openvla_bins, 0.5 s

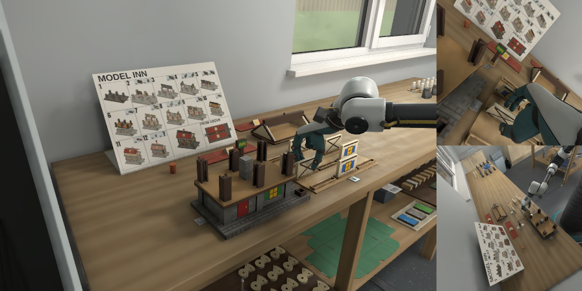R 242 43 787, 2 92 39, -56 -32 77, 30, tips 15 24 125, 23 69 125, 6 69 125, -10 40 66, -22 39 60. Base. Camera 400, -2 -92 -40

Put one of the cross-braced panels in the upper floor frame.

128 128 128 128 128 128 40 128 135 128 128 123 128 128 122 128 128 128 128 128 128 128 128 128 128
